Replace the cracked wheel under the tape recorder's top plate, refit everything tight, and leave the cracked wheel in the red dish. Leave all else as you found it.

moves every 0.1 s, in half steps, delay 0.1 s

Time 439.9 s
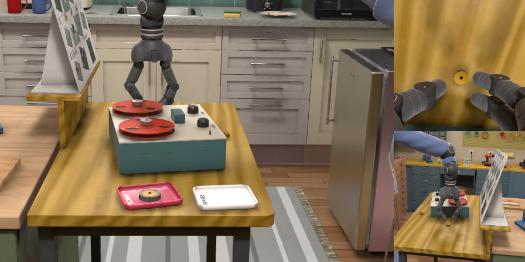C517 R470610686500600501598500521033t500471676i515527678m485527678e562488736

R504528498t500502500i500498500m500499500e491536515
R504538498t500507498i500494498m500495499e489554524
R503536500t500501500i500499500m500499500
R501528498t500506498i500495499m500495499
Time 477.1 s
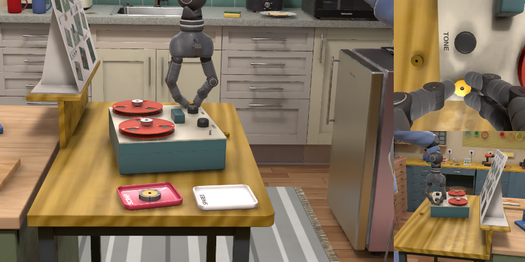C517 R497600658500600500401500485011t500483676i515516677m485517678e566485737

R501498498502516501500
R501498498502528501500
R501498498500522500500
R500498500500510500500
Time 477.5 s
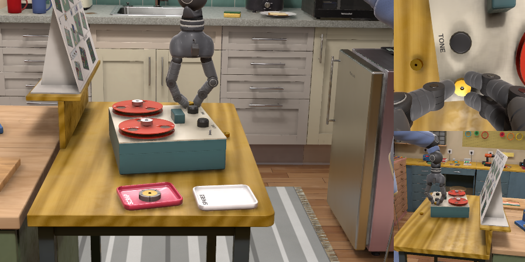C517 R497600657500600500400500496011t500483676i515515677m485518678e566486737

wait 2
Rt500505498i500498499m500495498
R500496500t500501500i500501500m500499500
R500494500t500499500i500502500m500502500
R502490501t500498500i500503500m500503500
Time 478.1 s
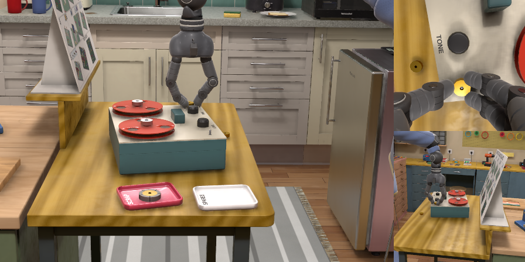C517 R497600657500600500400500498014t500481676i515516677m485519678e566486737

R503474500t500497500i500504500m500504500
R504456498500496500500t500492500i500509500m500508500e517478498
R515450497500466500500i500509500m500506500e526470499
R528456496500432500500t500494500e530470503
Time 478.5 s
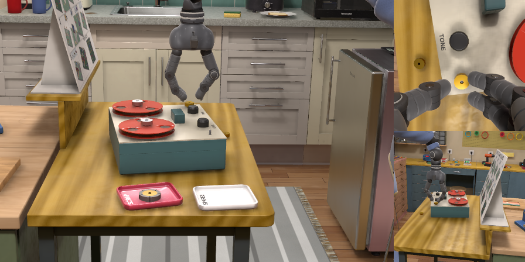C517 R497594658500600500400500495025t500475676i515522678m485524678e568484737

R538472496500408500500e531476509
R544484498500398500500e530482510
R547492498500396500500e527490514
R548496497500396500500e527492514
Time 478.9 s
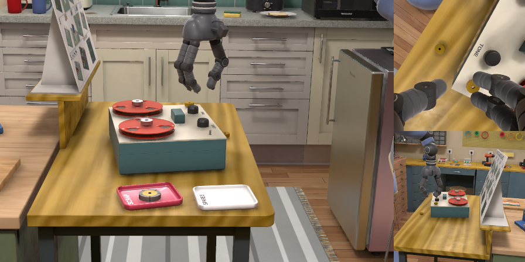C517 R505589658499600500425499434033t500471676i515527678m485527678e574477738

R546502495500396500500e525494514
R546510495501396498500e520498513
R541526496501402498500e510506513
R535540497500416500500e503514512
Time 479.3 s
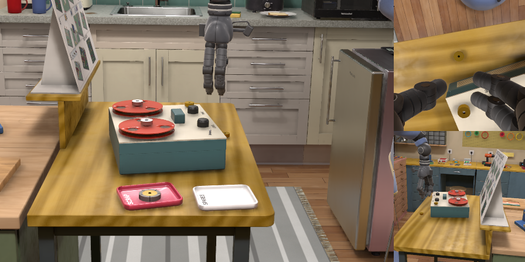C517 R515591657499600500490500401033t500471676i515527678m485527678e580475741

R525562497498448499500e487528513
R515578497
R507572498
R504550498
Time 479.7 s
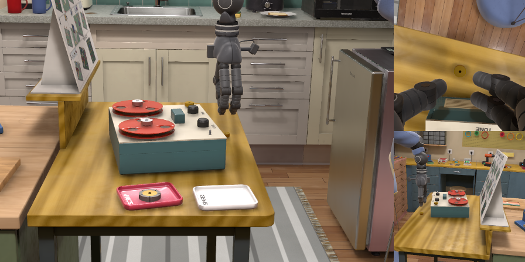C517 R519605657500600499521499402033t500471676i515527678m485527678e577480742

R504524498
R504506498502500501500
hold
hold
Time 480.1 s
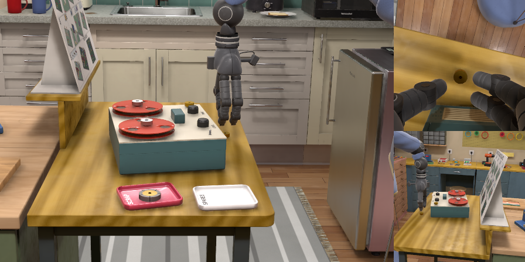C517 R519610657500600500521500402033t500471676i515527678m485527678e574484743

R500514497t500504500i500497500m500496500
R501530498t500502500i500499500m500499500e489518504
R501538498t500506498i500496499m500495499e485522503
R504534498t500501500i500500501m500499500e486522505
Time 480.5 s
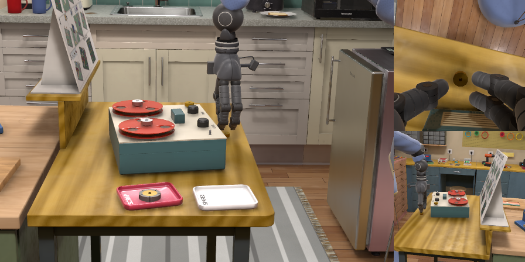C517 R519614657500600500521500402029t500474676i515526678m485525678e572486743

R502528497t500505499i500497500m500496499e488520506
R502518497t500499501i500499501m500500501
Rt500502500i500497500m500498500
R501500498t500498501i500499500m500501501
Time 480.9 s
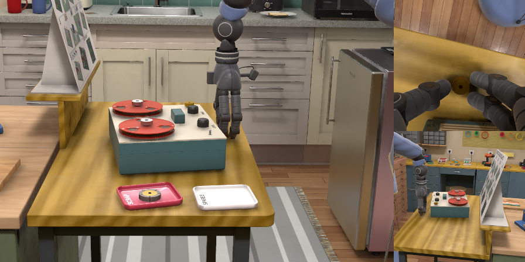C517 R519620657500600500521500402024t500477676i515524678m485523678e569489743

R501498498
Ri500501500m500501500
Rt500504500i500496500m500496500
Rt500505500m500495500
Rt500505500i500495500m500495500
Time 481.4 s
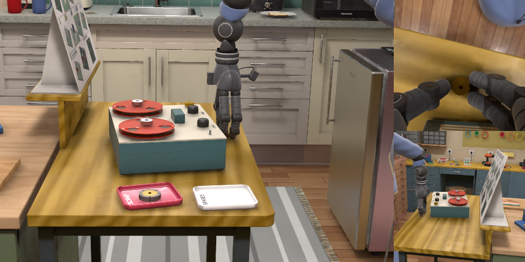C517 R519620657500600500521500402021t500478676i515521678m485521678e569489743

Rt500505500i500495500m500495500
Rt500505500i500495500m500495500
Rt500499500i500500499m500495500
Rt500502499i500498499m500498499
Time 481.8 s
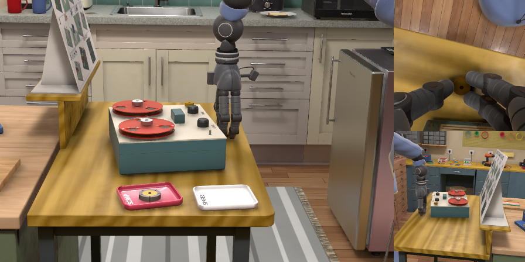C517 R519620657500600500521500402013t500481677i515518679m485516679e569489743

Rt500507497i500495498m500496498
Rt500511496i500492498m500495497
Rt500509497i500494498
Rm500495498
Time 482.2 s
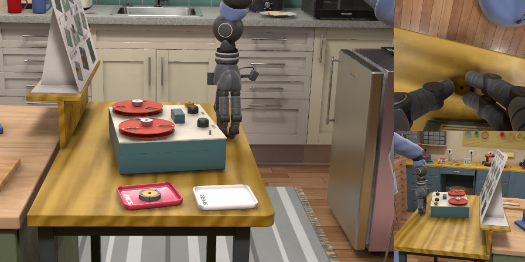C517 R519620657500600500521500402012t500482676i515517678m485516678e569489743

hold
hold
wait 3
R501474498
R501446498
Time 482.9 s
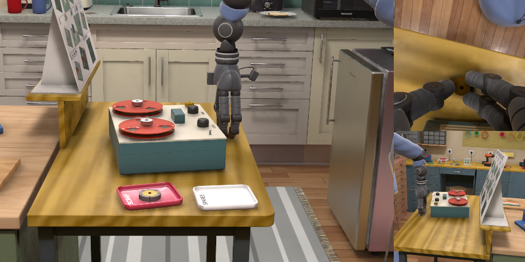C517 R519620657500600500521500402012t500482676i515517678m485516678e569489743

R501416496e539460502
R501398496500498500500e544450498
R501392496501490498500e545448497
R499398494501476498500t500509497i500493498m500494498e540452493
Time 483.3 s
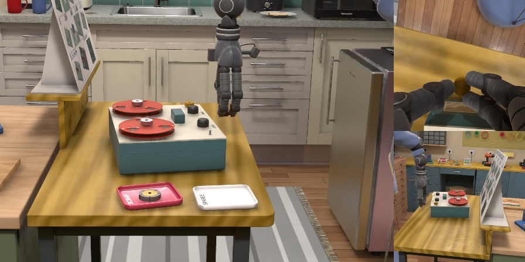C517 R519602657499600500522500403012t500482676i515517678m485516678e576481743

R498418486501444498500e528458484
R495434474500414500500e514460475
R493454457500398500500t500509496i500492497e495462464
R491468443500392500500m500493498e481466455
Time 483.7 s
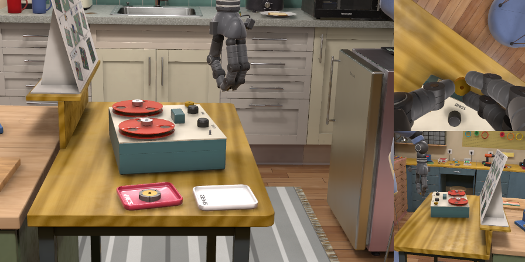C517 R519586654500600500563500423011t500483676i515517678m485516678e583471739

R490482434500392500500e472472451
R491490433500392500500e468478450
R491496433500392500500e466480449
R490498434500392500500e469480448
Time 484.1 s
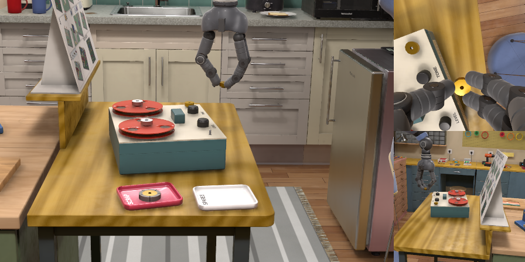C517 R516583640500600500599500490011t500483676i515517678m485516678e578464728

R491498433500392500500e470480447
R491498433498392499500e473482446
R490498431498392499500e474482445
R488498433497392500500e477482445
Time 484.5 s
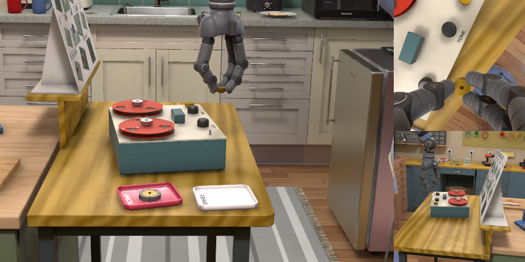C517 R514583627501600501577499563011t500483676i515517678m485516678e571458715

R490496434499392502500e479482446
R490496434499390502500e480482444
R492498438500392500500e483482444
R492498441498392499500e487482445
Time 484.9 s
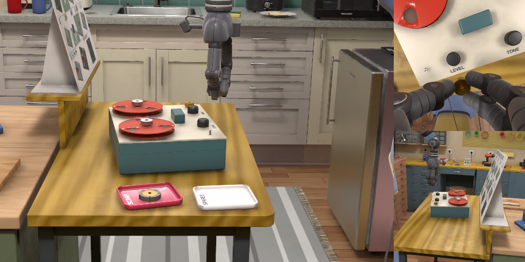C517 R512583613500600501509499600011t500483676i515517678m485516678e566454702

R492498448498392499500e492482451
R494498455497392500500e497482455
R496498462499394502500e500482460
R497498468499396502500e501484463
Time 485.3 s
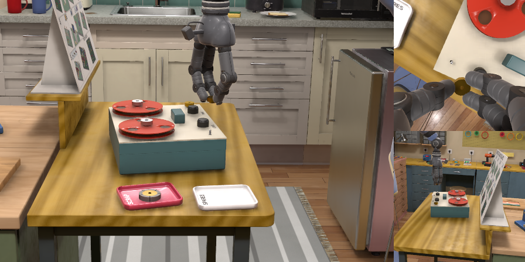C517 R510583603500600500436500577011t500483676i515517678m485516678e565449689

R497500475500418500500e500488470
R497504480500444500500e497494478
R500502487498470499500e497500490
R502500494e497502500
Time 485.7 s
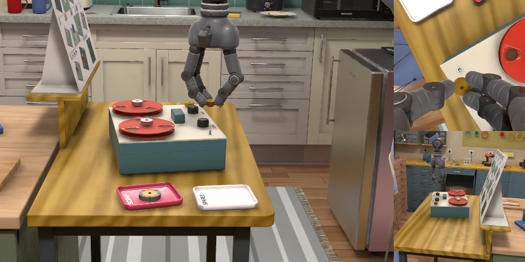C517 R509584598500600500406500534011t500483676i515517678m485516678e565446682

Re498504503
hold
hold
R502512497
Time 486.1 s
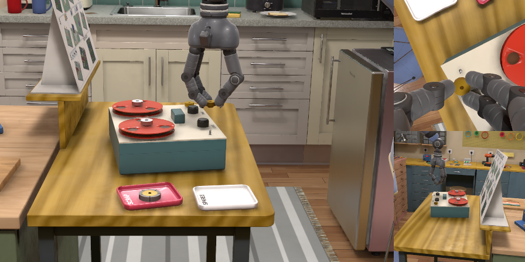C517 R509584598500600500406500533011t500483676i515517678m485516678e565446682

R502530497
R502542497
R502542497
R502534497
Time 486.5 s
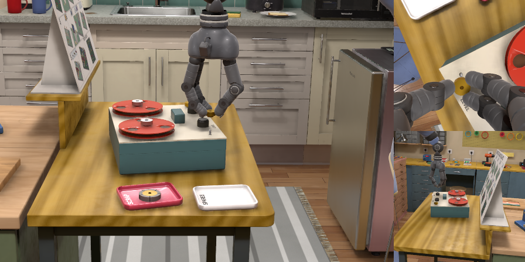C517 R509591598501600500406501533011t500483676i515517678m485516678e562448681

R502524497
R501510498
R501502498
hold
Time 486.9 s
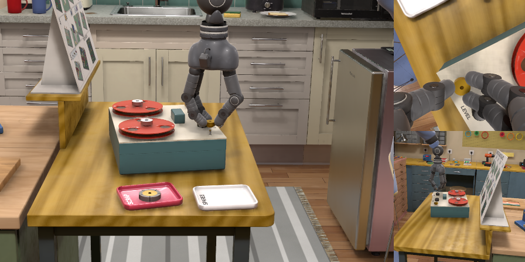C517 R509596598500600500406500533011t500483676i515517678m485516678e558451681

R502498497
hold
R502502497
R501506498
R501510498
R501510498
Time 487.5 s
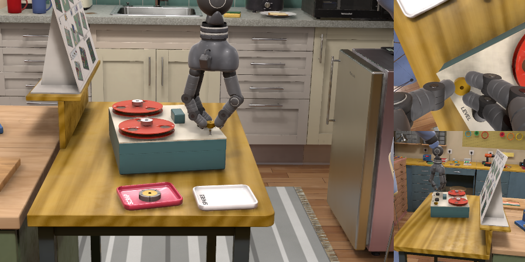C517 R509597598500600500406500533011t500483676i515517678m485516678e558452681

R504508498
R502508497
R502508497
R501508498
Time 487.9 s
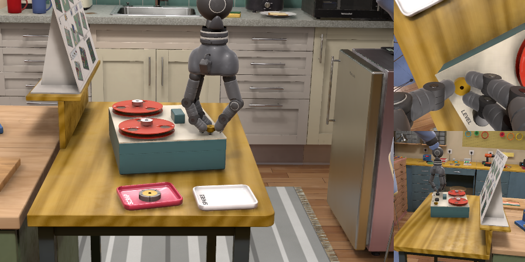C517 R509599598500600500406500533011t500483676i515517678m485516678e556453681

R501506498
R502498497
hold
hold
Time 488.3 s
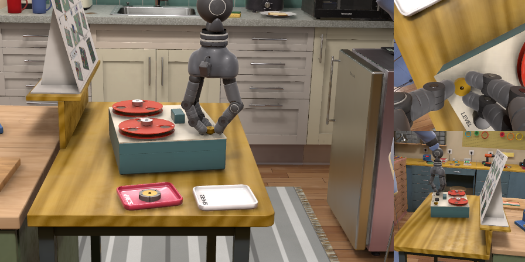C517 R509600598500600500406500533011t500483676i515517678m485515678e556453681

R501498498
hold
R502498497500504500500
R501498496500536500500
R501498496500574500500
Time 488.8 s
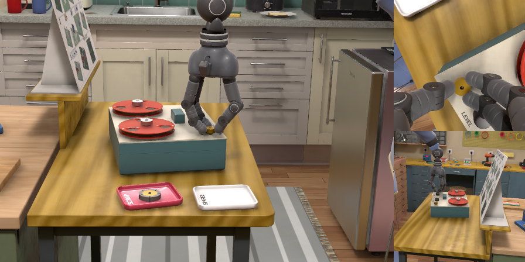C517 R509600598500600500407500536011t500483676i515517678m485516678e556454681

R499498494500596500500e481524518
R498498496500600500500
R498498496502600501500
R500498497502600501500e482526517
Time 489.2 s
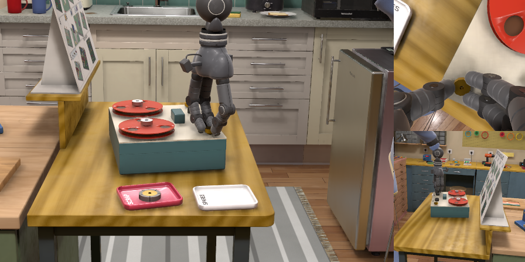C517 R509600598500600499450501587011t500482676i515517678m485515678e553458684

R500498497500600500500
R498498499500600500500e485526516
R498498499500600500500
R498498499502600501500e485524513
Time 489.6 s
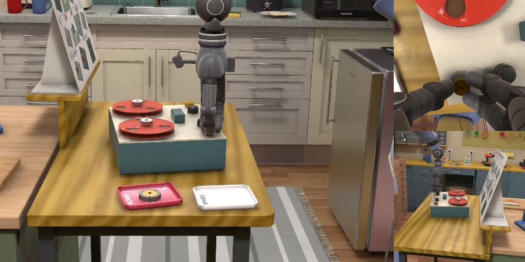C517 R508600598500600499520501598011t500482676i515516678m485515678e549463688

R498498499502600501500
R500498500500600500500e486524515
R500498500500600500500
R500498500500600500500
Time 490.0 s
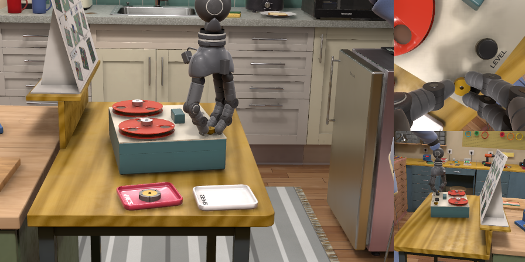C517 R508600598500600499580501560011t500482676i515516678m485515678e547468691

R500498500500600500500e487524513
R502496501500600500500
R502496501503600500500
R502498501503600500500e487522510
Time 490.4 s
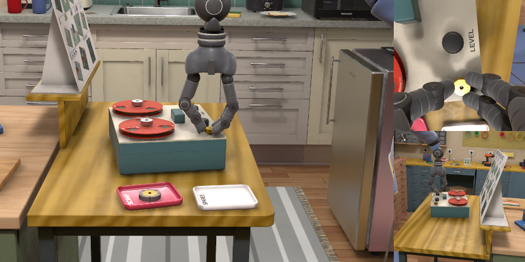C517 R508600598500600499600500492011t500482676i515516678m485515678e544472694

R503498500500600500500
R504496501500600500500e492522514
R504496501500600500500
R506498499500600500500e490522507
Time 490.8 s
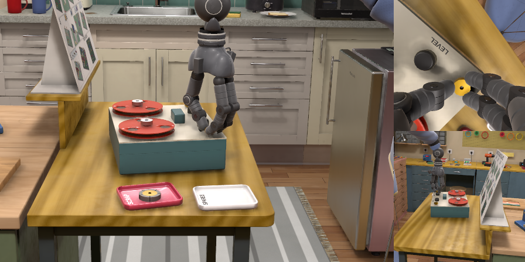C517 R508600599500600500569500428011t500483676i515517678m485516678e542477697

R506498499500598500500
R504496498501600498500
R504496498501600498500e490522507
R505496496500600500500
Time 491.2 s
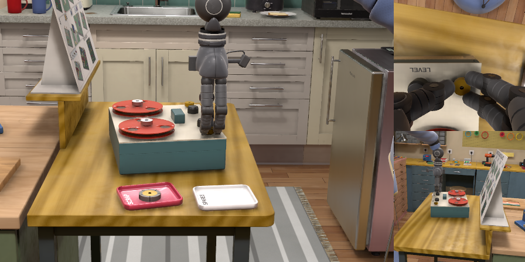C517 R508600599500600500504500400011t500483676i515517678m485516678e540481699

R505496496502600501500e491518508
R505496496500600500500
R504496495500600500500e491520505
R504496495500600500500
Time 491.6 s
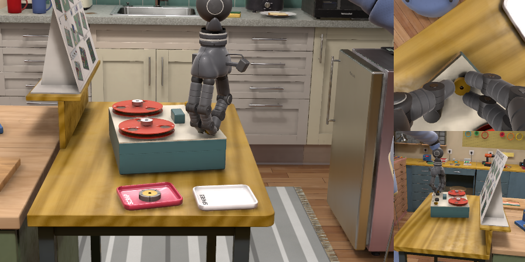C517 R509600599500600500437500422011t500483676i515516678m485516678e538485700

R504496495500590500500
R502496497500556500500e496512505
R502496497
hold
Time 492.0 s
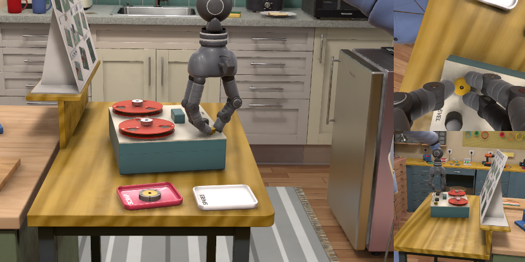C517 R509600599500600500407500464011t500483676i515516678m485516678e537489701

hold
R501498498500500500500
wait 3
R502496497500496500500t500507497i500495498m500494497e504492498
R501496498500494500500t500503499i500498499m500498499e509480495
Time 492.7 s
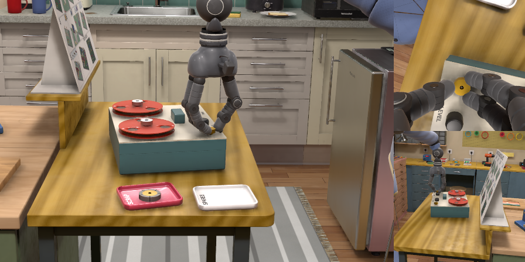C517 R509600599500600500407500464011t500483676i515516678m485516678e537488701

R502496497500494500500t500499500i500501500m500501500e512476494
R501496498500488500500t500498500i500502500m500502500e512476494
R501496498500456500500t500497500i500503500m500503500
R500496500500422500500t500496500i500504500m500504500e511482496
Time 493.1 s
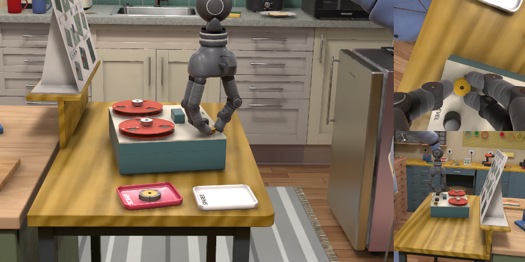C517 R509599599501600500411501455015t500481676i515519678m485517678e539483699

R500498500500406500500t500497500
R498496499500402500500t500499500m500503500e511482496
R500496497500402500500m500503500
R500496497500402500500t500499500m500502500e510480493
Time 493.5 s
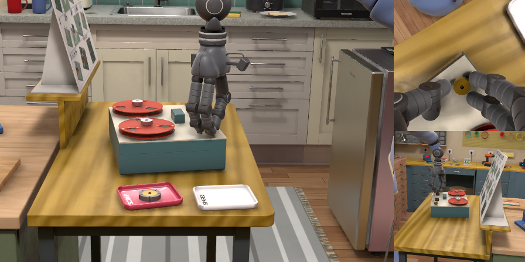C517 R509599599500600500458500409022t500478676i515522678m485521678e541479698

R500498497500402500500m500501500
R498498499500406500500e509482495
R498498499500408500500e502496501
R500498497500408500500
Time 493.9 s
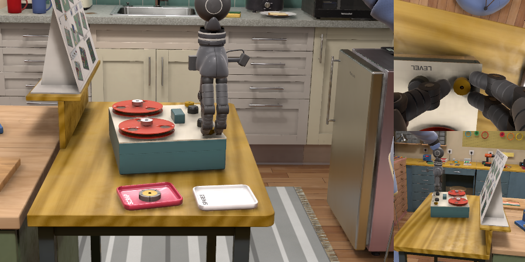C517 R508599599500600500526500403023t500477676i515522678m485523678e543475696

R500500497500406500500
R501498496500402500500
R501498496500400500500e509482492
R501498496500398500500
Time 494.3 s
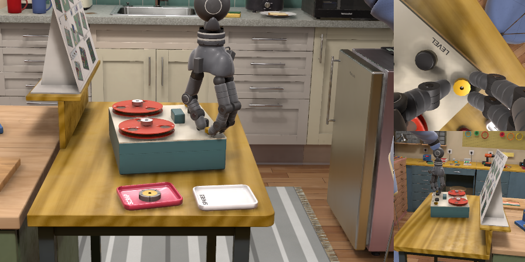C517 R508599599500600500582500443023t500477676i515522678m485523678e544473695

R500496493500398500500e511478489
R501498496500398500500
R502498494500398500500e513478490
R502498497500398500500
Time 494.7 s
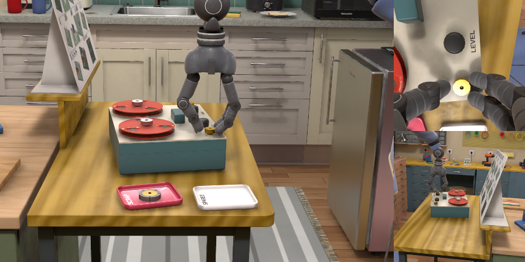C517 R508599598500600500599500513023t500477676i515522678m485523678e546468692

R504498495500396500500e514478488
R502498497500396500500
R504498495500398500500e513478487
R504498495498398499500
